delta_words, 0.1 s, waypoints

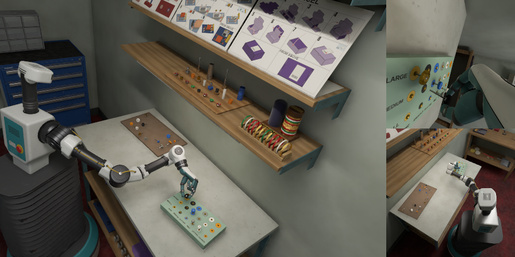R 110 1087 978, -16 58 -80, 99 9 -13, 8, tips 15 30 124, 15 62 125, 6 44 67, -10 41 60, -21 41 55. Base. Camera 1189, 7 57 82, 99 -13 0

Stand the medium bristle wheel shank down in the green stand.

R right 11 down 22 near 35 tipnear 3 cw 6 tipright 4 close 8t499506499i500496499m500500500r501499500l500500499 B500500500
